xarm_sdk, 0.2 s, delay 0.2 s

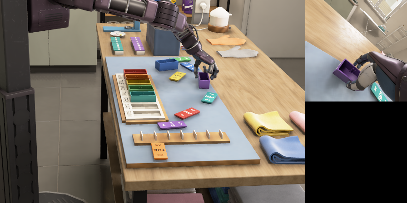R 595 -286 57, 0 0 -100, 77 -64 0, 47, tips 12 9 105, 20 69 106, 5 69 105, -8 34 56, -18 33 50. Base. Camera -761 -1602 773, 58 70 -41, 78 -62 5
arm.set_servo_cartesian([595.0, -286.3, 57.1, -179.9, 0.0, 50.1])
arm.set_gripper_position(500)
arm.move_thumb(12.3, 9.3, 104.6)
arm.move_index(19.8, 69.5, 105.7)
arm.move_middle(4.9, 69.2, 105.1)
arm.move_ring(-8.5, 34.2, 55.5)
arm.move_little(-18.2, 32.6, 50.3)
base.move(0.0, 0.0, 0.0)

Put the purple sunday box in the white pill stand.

arm.set_servo_cartesian([595.0, -286.4, 57.3, -179.9, 0.0, 50.0])
arm.set_gripper_position(233)
arm.move_thumb(13.3, 19.8, 104.0)
arm.move_index(20.0, 62.0, 104.9)
arm.move_middle(4.9, 62.6, 105.2)
arm.move_ring(-8.5, 34.2, 54.5)
arm.move_little(-17.8, 33.1, 50.0)
base.move(0.0, 0.1, 0.0)
